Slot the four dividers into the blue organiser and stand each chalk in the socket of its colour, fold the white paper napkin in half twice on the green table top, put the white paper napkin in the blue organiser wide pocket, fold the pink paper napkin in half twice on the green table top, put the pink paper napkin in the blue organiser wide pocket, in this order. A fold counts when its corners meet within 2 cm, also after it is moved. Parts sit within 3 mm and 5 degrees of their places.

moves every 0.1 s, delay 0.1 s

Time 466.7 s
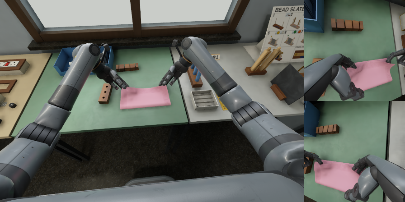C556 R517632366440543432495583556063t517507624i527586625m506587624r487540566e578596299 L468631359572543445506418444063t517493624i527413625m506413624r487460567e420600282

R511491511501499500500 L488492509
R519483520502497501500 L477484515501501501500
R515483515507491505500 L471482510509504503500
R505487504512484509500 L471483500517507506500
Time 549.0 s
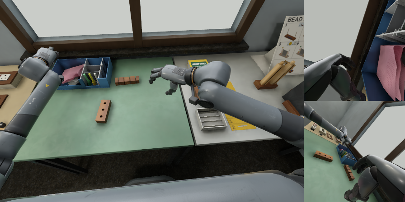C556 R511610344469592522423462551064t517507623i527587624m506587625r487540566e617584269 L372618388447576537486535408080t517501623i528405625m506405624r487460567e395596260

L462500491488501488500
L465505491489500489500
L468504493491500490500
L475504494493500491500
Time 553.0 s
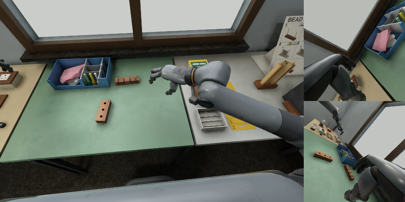C556 R511610344469592522423462551064t517507623i527587624m506587625r487540566e617584269 L346607349470594515491513401080t517501623i528405625m506405624r487460567e375565231

hold
hold
hold
hold
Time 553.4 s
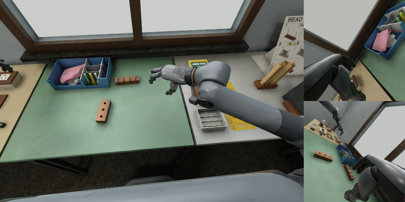C556 R511610344469592522423462551064t517507623i527587624m506587625r487540566e617584269 L346607349470594515491513401080t517501623i528405625m506405624r487460567e375565231

hold
hold
hold
hold
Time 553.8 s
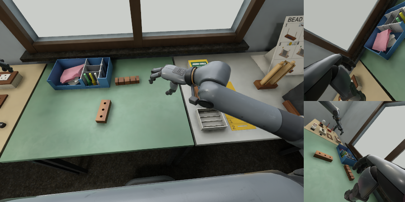C556 R511610344469592522423462551064t517507623i527587624m506587625r487540566e617584269 L346606349470594515491513401080t517501623i528405625m506405624r487460567e375565231

done
